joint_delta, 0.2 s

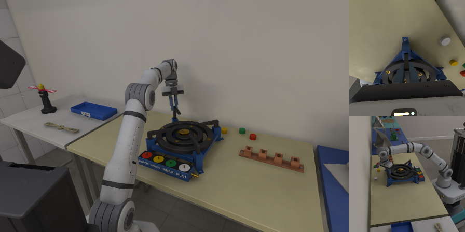R joints 6 38 52 -9 104 147, 646 -97 137, -27 -13 -96, 44 -90 0, 12. Torso joints 234. Base. Camera -313 -282 560, 88 17 -43, 17 -98 -4

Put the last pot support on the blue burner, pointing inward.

R500499508500493502488 B500500500
